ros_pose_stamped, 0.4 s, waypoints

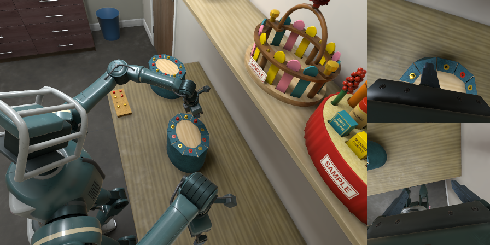R 385 -288 413, 0 0 -100, 0 -100 0, 110. L 628 203 210, 34 0 -94, 0 -100 0, 0. Base. Camera 263 -437 1080, 26 56 -79, 94 -33 7
right_pose: {position: {x: 0.3848, y: -0.2877, z: 0.4132}, orientation: {x: 1.000, y: 0.000, z: 0.000, w: 0.000}}
right_gripper: {position: 0.1100}
left_pose: {position: {x: 0.6284, y: 0.2032, z: 0.2098}, orientation: {x: -0.985, y: -0.002, z: -0.173, w: 0.002}}
left_gripper: {position: 0.0000}
base: {forward: 0.0000, left: 0.0000, turn_left: 0.000}

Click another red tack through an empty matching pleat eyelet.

right_pose: {position: {x: 0.3849, y: -0.2878, z: 0.4130}, orientation: {x: 1.000, y: 0.000, z: 0.000, w: 0.000}}
left_pose: {position: {x: 0.6242, y: 0.2036, z: 0.2019}, orientation: {x: -0.985, y: -0.001, z: -0.172, w: 0.002}}
left_gripper: {position: 0.0340}
base: {forward: 0.0002, left: 0.0000, turn_left: 0.000}
